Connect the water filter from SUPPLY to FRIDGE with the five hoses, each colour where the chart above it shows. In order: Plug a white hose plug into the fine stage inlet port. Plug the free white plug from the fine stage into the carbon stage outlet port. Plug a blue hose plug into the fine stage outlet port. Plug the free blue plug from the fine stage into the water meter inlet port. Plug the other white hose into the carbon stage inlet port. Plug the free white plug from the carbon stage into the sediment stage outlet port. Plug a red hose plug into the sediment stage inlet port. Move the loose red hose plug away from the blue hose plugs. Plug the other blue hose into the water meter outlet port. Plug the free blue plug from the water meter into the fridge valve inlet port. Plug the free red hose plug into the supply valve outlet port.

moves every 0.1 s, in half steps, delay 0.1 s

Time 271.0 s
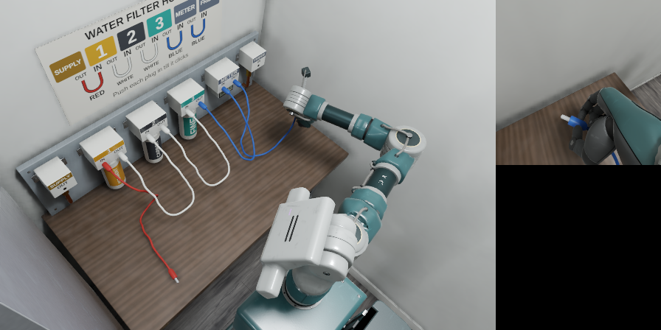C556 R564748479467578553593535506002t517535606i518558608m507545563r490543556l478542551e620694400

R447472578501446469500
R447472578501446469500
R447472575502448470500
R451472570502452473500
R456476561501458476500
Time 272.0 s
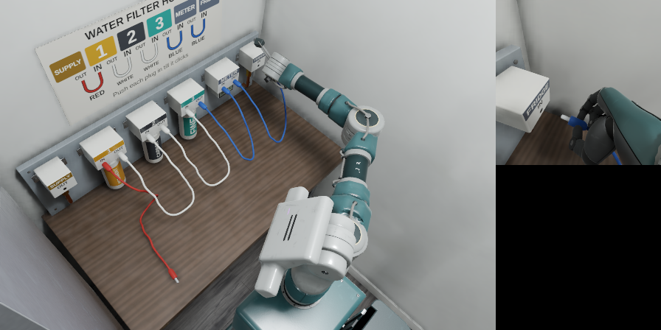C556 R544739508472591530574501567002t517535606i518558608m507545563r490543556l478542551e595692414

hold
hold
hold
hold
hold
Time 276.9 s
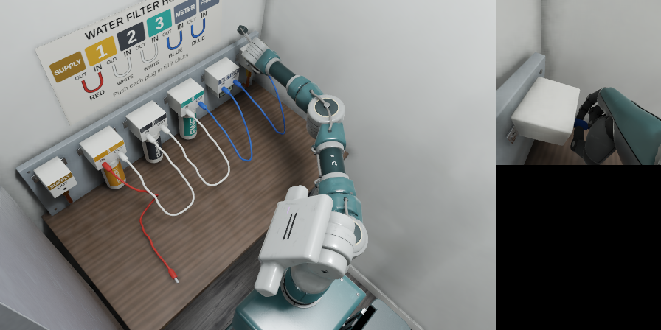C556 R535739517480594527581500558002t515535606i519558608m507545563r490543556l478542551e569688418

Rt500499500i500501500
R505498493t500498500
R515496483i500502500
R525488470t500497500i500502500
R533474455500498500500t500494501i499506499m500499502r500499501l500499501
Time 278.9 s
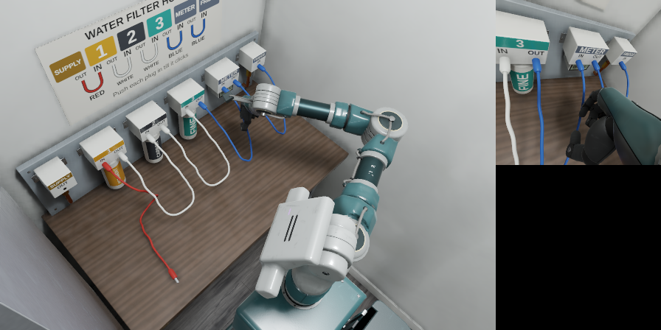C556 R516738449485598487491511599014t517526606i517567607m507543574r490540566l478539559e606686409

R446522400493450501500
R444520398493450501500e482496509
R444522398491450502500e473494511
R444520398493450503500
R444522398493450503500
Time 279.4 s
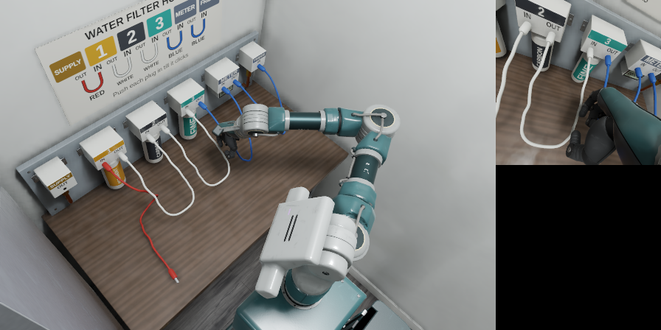C556 R502743424493597476449517585014t517526606i517567607m507543574r490540566l478539559e601686411

R444522398493452503500
R444522398494452505500
R446522400493454508500e444500514
R444520398492454509500e439502513
R444520398492454509500
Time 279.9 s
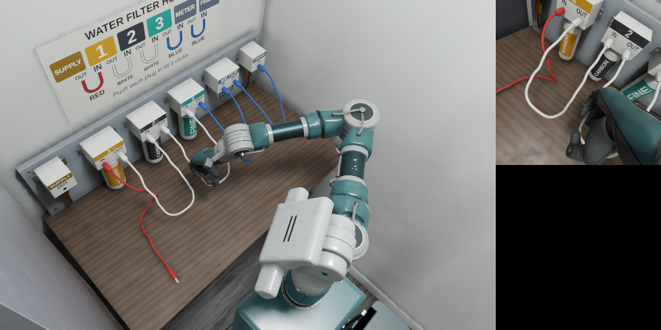C556 R489749399502595470419519555014t517526606i517567607m507543574r490540566l478539559e589687415

R444522398492454509500
R449524400492456509500
R451530401492456509500
R457536401492458512500
R464544403490458513500e432534498
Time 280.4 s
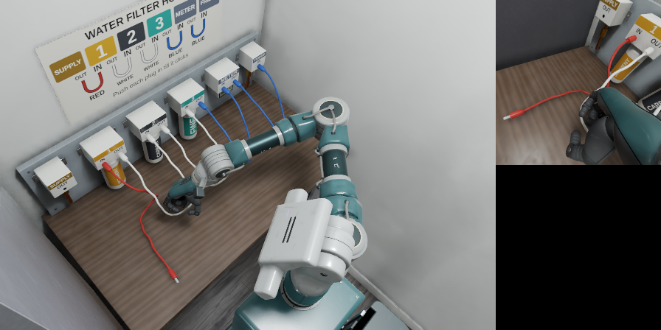C556 R475755374508593465403515518014t517526606i517567607m507543574r490540566l478539559e570690418

R471552406490460513500
R476558412492462512500
R484560418492464512500
R488550433492470512500
R492540448493478511500
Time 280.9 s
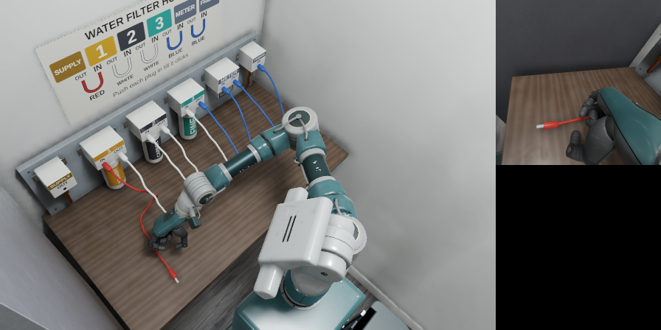C556 R468768352512592462402505483014t517526606i517567607m507543574r490540566l478539559e554701416

R496524470
R500510487500496503500
R500500497
hold
hold
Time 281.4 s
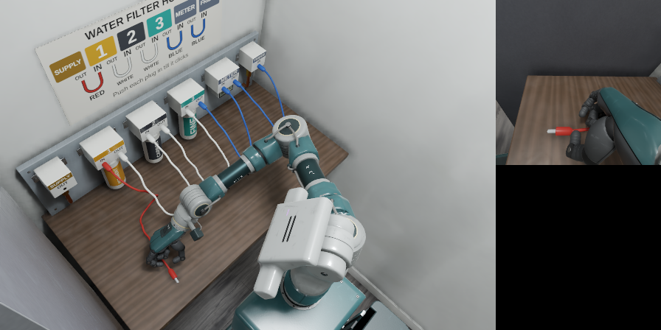C556 R467773345511591460404500472014t517526606i517567607m507543574r490540566l478539559e550706415

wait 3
R500502500
hold
R500500497
hold
hold
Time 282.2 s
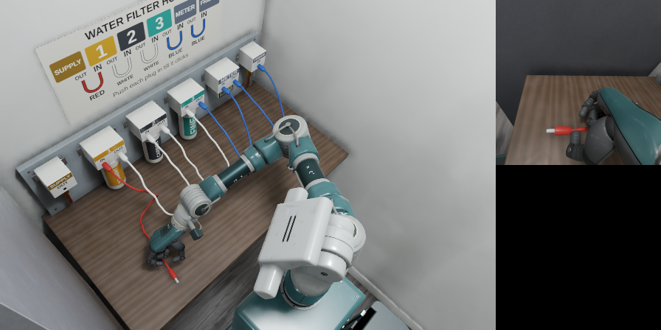C556 R467774345511591460404500472014t517526606i517567607m507543574r490540566l478539559e550706415

R505518483
R509536470
R511544468
R507538479e489520493
R504532489
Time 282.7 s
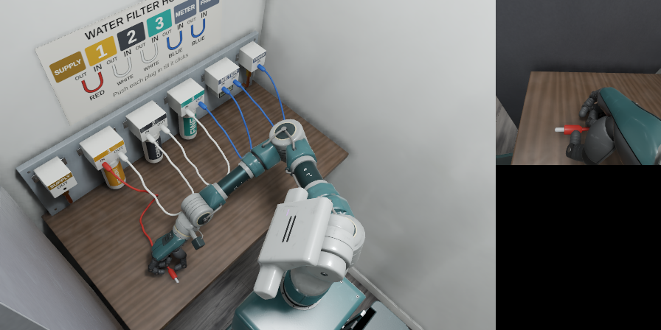C556 R468780341511591460404500472014t517526606i517567607m507543574r490540566l478539559e549710414

R504528492
R502518493
R502508496500498500500
hold
hold
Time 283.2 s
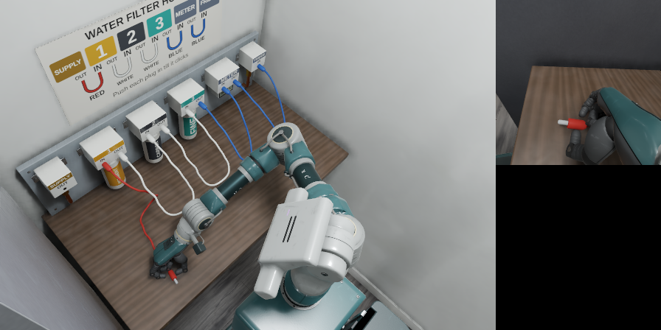C556 R469784340512591460404500472013t518527606i517567607m507543574r490540566l478539559e548712413

Rt499500501r500500501
hold
R500502497t500505501i501495501
R502500496
hold
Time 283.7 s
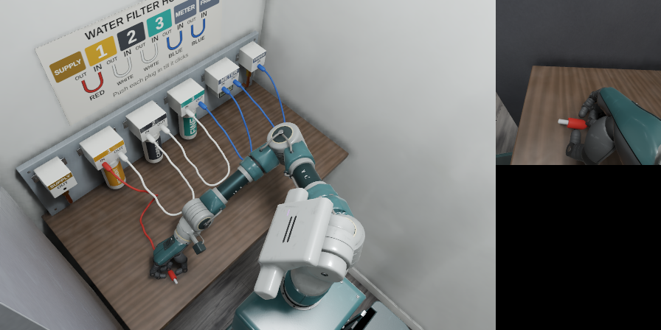C556 R469784340512591460404500471011t518528606i518565608m507543574r490540566l478539560e548712413

R502500496i500495500
Ri500494500
Rt499502500
Rt499499499i500498499
Rt501510495i502489494m500500498r500500498l501500499
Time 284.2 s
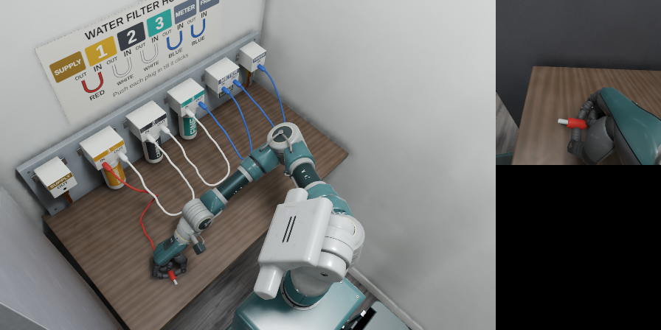C556 R469784340512591460404500471005t518532607i518559609m507543574r490540566l478539560e548712413

R500490497500502500500t502520489i504481487m500500497r500500497l501500497
R499466498499504498500t503523487i505479485m500500497
R493450498495510497500t502518490i504483489m500500497r500500497
R484450500489520493500t502514494i503487493m500500497r500500497l501501497
R479458499482532487500t501511495i502488494m500500497
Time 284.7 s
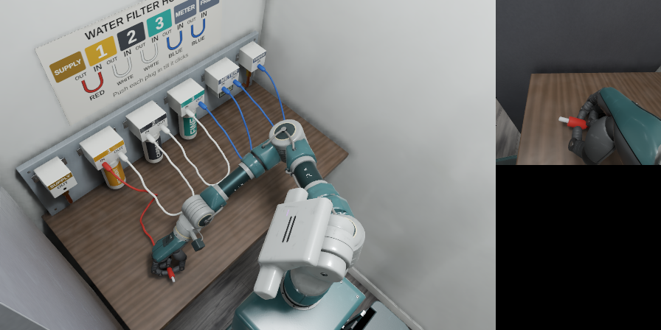C556 R468778340511590457403501476001t518534606i519557607m507543571r490540563l479539557e549710414

R470462501476544483500m500500497r500500497
R467464501475550482500m500500497r500500497l500500498
R467466501475552482500t501513494m500500497l500500498
R467466501474552480500m500500497r500501497l500500498
R469468499472552481500
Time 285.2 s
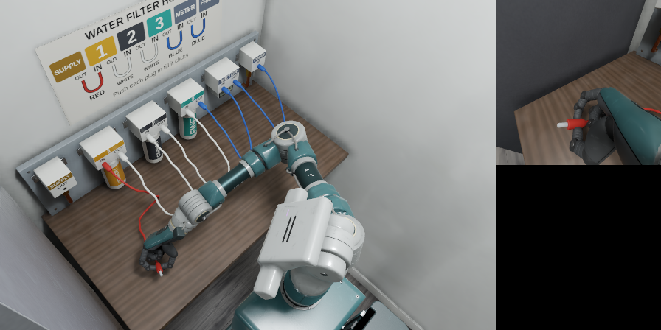C556 R460768340502578437402514514001t516534606i525556608m507543566r490540559l479540553e550711414

R469468499472552481500
R470466498475552482500t503512493m500501498r499501499l500501499e491512495
R469466499475552482500
R466466502475552482500
R463468509475552482500m500501500r500501499l500501499
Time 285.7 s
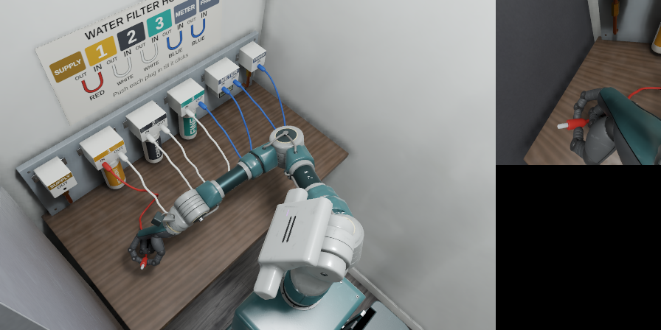C556 R452759340482563424420536549001t515534606i525557608m507544563r490542557l479541551e548715412

R462470513477554480500
R458472515478554482500
R455472521479554481500
R450472527482554481500
R447472532484556480500
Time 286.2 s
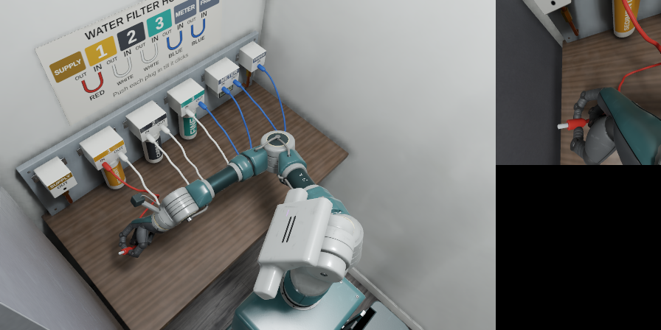C556 R440751345456553427456558568001t515534606i525557608m507545563r490542556l478542551e541718410

R443474535484556480500
R443474538484556480500
R440474540487554480500
R440474540487554480500
R440474540487556480500
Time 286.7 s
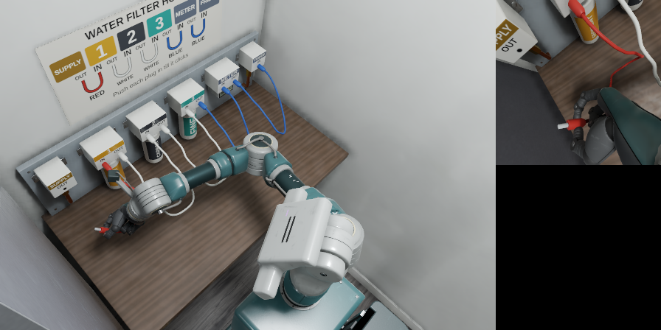C556 R425745356435554446502572570001t515534606i525557608m507545563r490542556l478542551e528714405

R440474540487556480500t504511494
R442474536487552480500
R447476532488548482500t504514493i497486491
R456480528490540485500t504517491i497483489
R466486522494530489500t504519488i499481486
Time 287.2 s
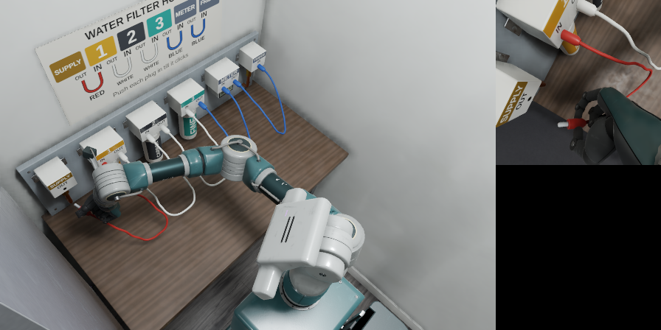C556 R411739367426561471542575550002t516534606i521557608m507545563r490542556l478542551e512707395

R478490515497520493500t503519489i504480486m500500499r500501499
Rt502514492i503483489l500501499
R498498501t501511494i502486491l500501500
R502500499501500502500i503486491
hold
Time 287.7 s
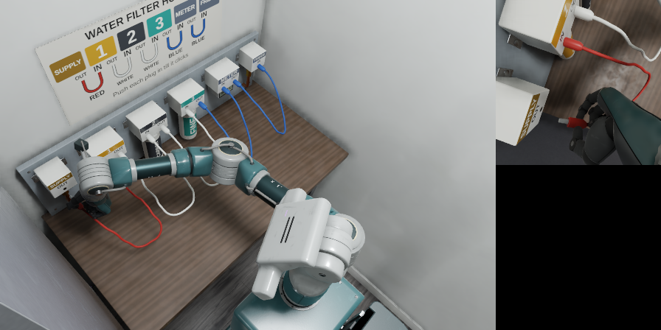C556 R407738370426563478551574543002t516534606i521557609m507545562r490543555l478542550e506703390

hold
hold
hold
Rt500511495l500499500
hold
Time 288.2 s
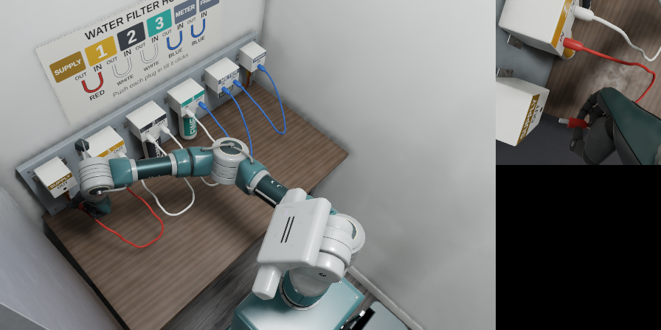C556 R407738370426563478551575543002t516534606i518557608m507545562r490543555l478542550e506703390

hold
Rt504513493i503487492
hold
hold
hold
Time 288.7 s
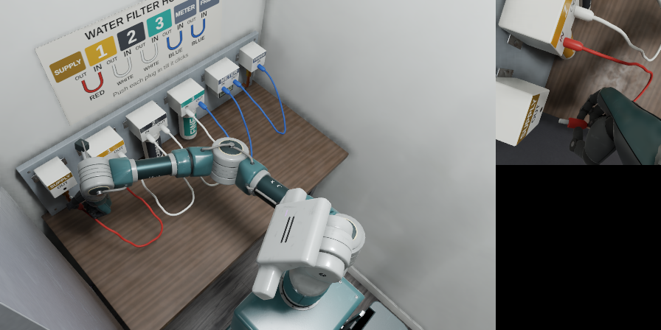C556 R407738370426563478551575543002t516534606i518557608m507545562r490543555l478542550e506703390

hold
R500498500499500498500
R494498505496502495500
R486500511493504491500
R482502517488506489500e476482476
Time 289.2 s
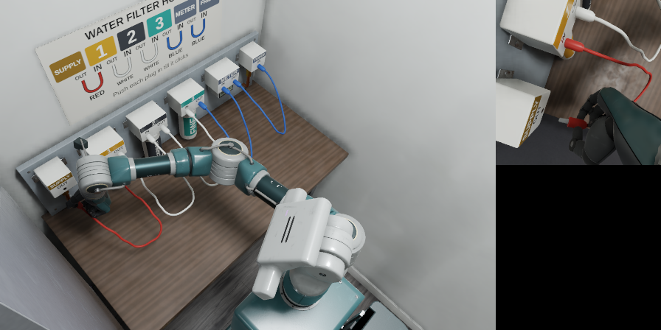C556 R406738371427564478552574541002t517534606i518557608m507545562r490543555l478542550e506703389

R482502517488506489500e478476476
R482500517492504493500e477476477
R484500515496502495500e483482478
R486500514498502497500e484482480
R487498513e485486481
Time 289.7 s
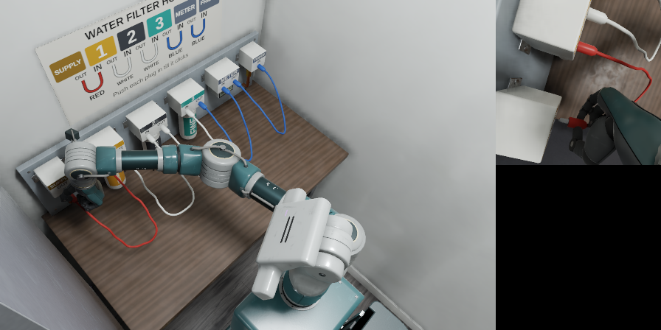C556 R401739375431568475559573534002t517534606i518557608m507545562r490543555l478542550e501698384

Re491490489
R498500501
Rt502515492i503484490
Rt502514493i503485491
Rt503516491i504483489
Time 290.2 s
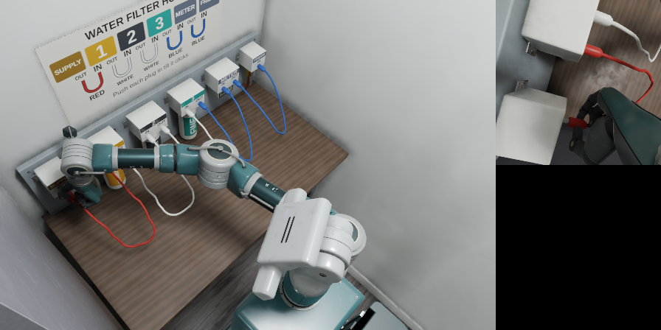C556 R400739376431568475560573533002t517534606i519557608m507545562r490543555l478542550e499696382

Rt503519489i503481487
Rt503521488i504479486
Rt504523486i505478484
R500498500t505525483i506475481
R497498502
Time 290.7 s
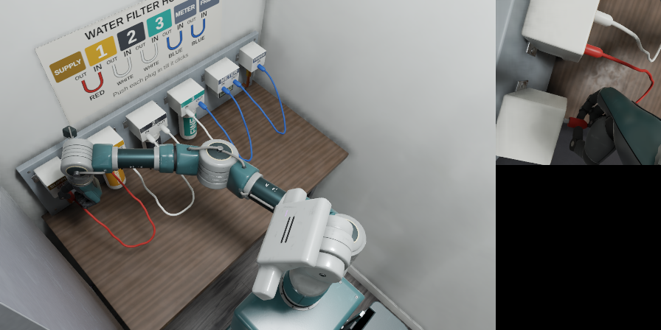C556 R400739377431568475560573533002t516534606i519557608m507545562r490543555l478542550e499696382

R495496507
R493496511t505525484e491486489
R490496513e490480487
R490498513e489484486
R490498513
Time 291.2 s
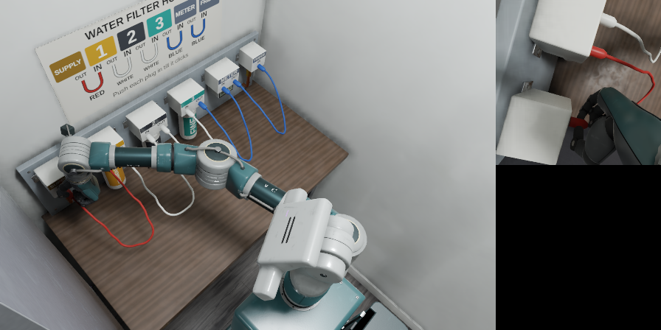C556 R399739378431568475560573533001t516535605i518558608m507545562r490543555l478542550e498694380

R488496517
R488498517
R490498516
R492498512
hold
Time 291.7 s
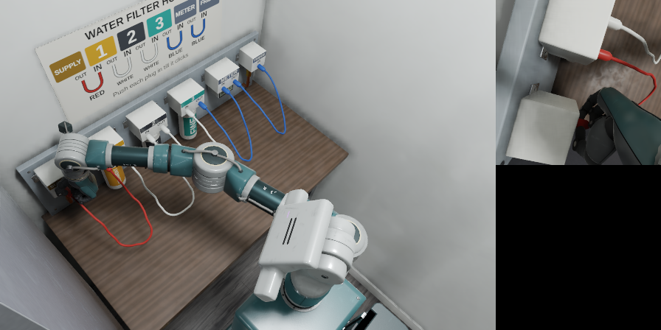C556 R397738379431568475560573533000t513536605i518558608m507545562r490543555l478542550e496693377

R494498512
Re497488493
hold
hold
R496498511
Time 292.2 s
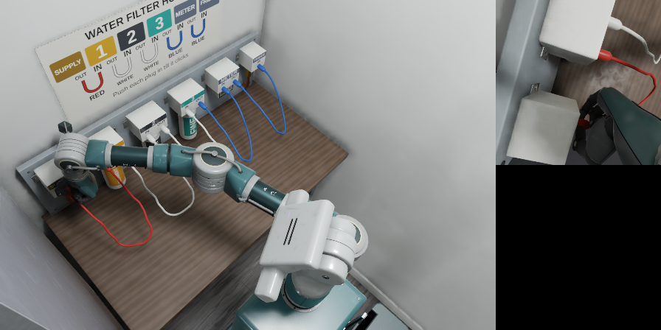C556 R397738379431568475560573533000t513536605i518558608m507545562r490543555l478542550e496692377

R498500507
R501500502
R503500498
R505500496
R506500495
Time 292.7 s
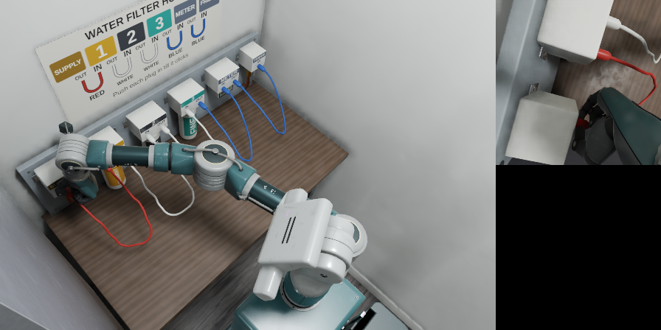C556 R397738379431568476560573533000t514536605i518557608m507545562r490543555l478542550e497692379

hold
hold
R505500496
R506500495
hold
hold
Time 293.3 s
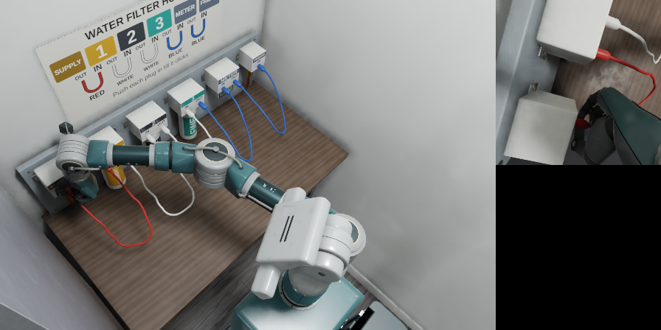C556 R397738379431568475560573533001t515535605i518557608m507545562r490543555l478542550e498692380

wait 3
R503500495t506522487i505478484m500500501r500500501l501500501
R503500498t504509495i502492493m500499505r500497503l501498502
R503500495t501491501i499511498m499501508r500496506l501498505
R507500492t501485502i497518499m499499510r500498509l501498505
R519498485t500483502i497519499m500499508l500499504
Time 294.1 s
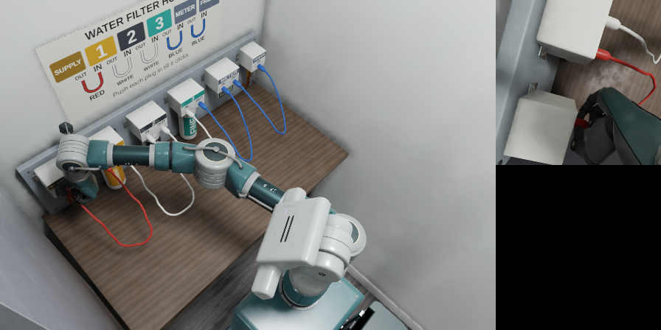C556 R397738379431568475560573534003t515534605i519559608m507544566r490541558l478540553e498692380

R533492481t501488502i498512500l500500502
R551482477t501495499i500503500m500500502r500500502l500500502e540488550
R568470479t501499499
R587460487501500504500t500501499i500498501l501500502
R599454493502500509500
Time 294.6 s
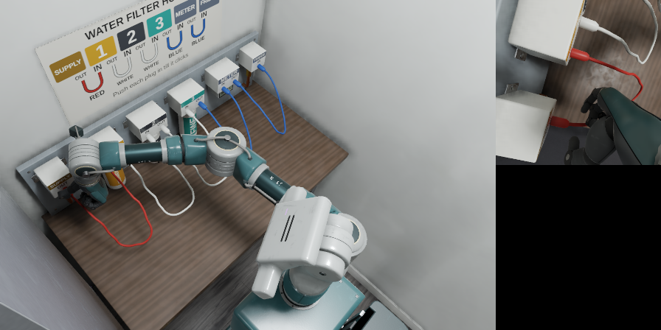C556 R407735375430568476559573534027t517518607i516576607m506544575r490540566l478539558e505690389

R607450496503500510500l500500502
R610450497503498510500l500500501
R610450497503498507500
R606450498503500507500
R599452495503500507500
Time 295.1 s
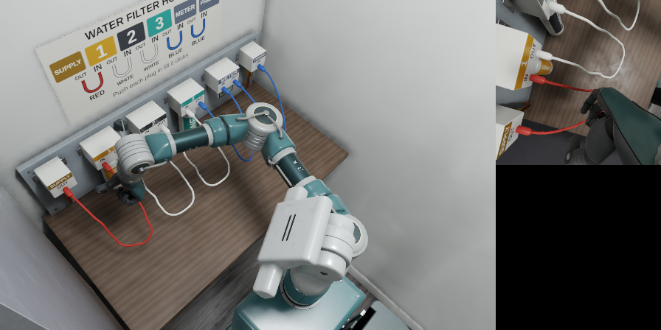C556 R433723374425562478553577536026t516519606i516575608m506544575r490540566l479539559e528686407

R589458496502500509500
R572466497502498506500
R552474497501498504500
R527484496
hold
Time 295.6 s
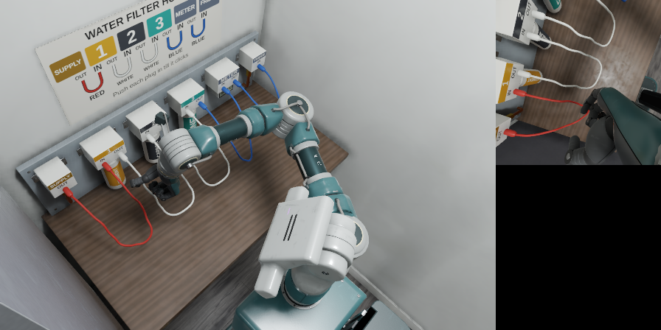C556 R453714374421558479548579538026t516519606i516575608m506544575r490540566l479539559e545683414

hold
hold
hold
hold
hold
